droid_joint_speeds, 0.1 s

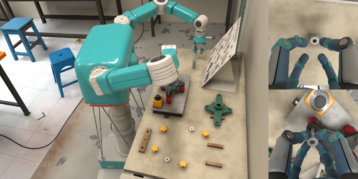R joints 112 48 -95 123 -71 70 -165, 330 -106 151, -4 -3 -100, 24 97 -4, 13, tips 0 -14 123, 12 0 123, 0 13 123, -15 0 122. L joints 81 65 -88 81 -82 74 -25, 530 374 56, -1 0 -100, 56 -83 -1, 32, tips 0 24 122, 22 0 122, 0 -22 122, -22 0 122. Torso joints 395. Base. Camera 361 -1049 983, -17 74 -66, 99 11 -13

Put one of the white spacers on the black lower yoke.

[-0.02, -0.03, -0.01, 0.00, -0.04, -0.02, 0.03, 1.00, 0.000, 0.000, 0.000, 0.000, 0.000, 0.010, 0.000, 0.000, 0.000, -0.002, 0.000, 0.012, 0.00, 0.00, 0.00, 0.00, 0.00, 0.00, 0.00, 0.69, 0.000, 0.000, 0.000, 0.000, 0.000, 0.000, 0.000, 0.000, 0.000, 0.000, 0.000, 0.000, 0.000, 0.000, 0.000, 0.00]
